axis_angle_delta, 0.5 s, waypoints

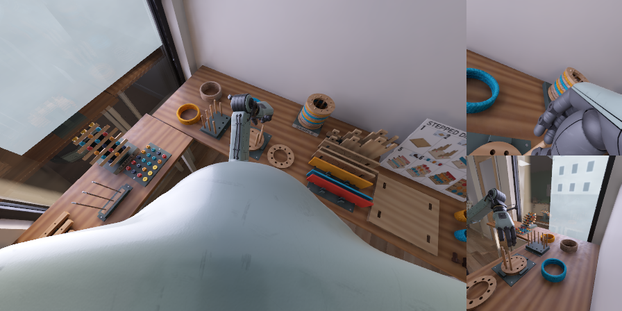R 643 -77 1014, 4 -3 -100, 64 -77 5, 16, tips 19 39 149, 31 74 150, 8 74 150, -13 48 80. Base. Head 5 64. Camera 92 5 1712, 43 4 -90, 9 -100 0

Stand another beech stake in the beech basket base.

position: 0.5 18.6 -0.2; rotation: 0.41 0.91 0.08 1.5; gripper: 1.7; thumb: 0.0 0.0 0.0; index: 0.0 0.0 0.0; middle: 0.0 0.0 0.0; ring: 0.0 0.0 -0.1
base: 0.0 0.0 0.0
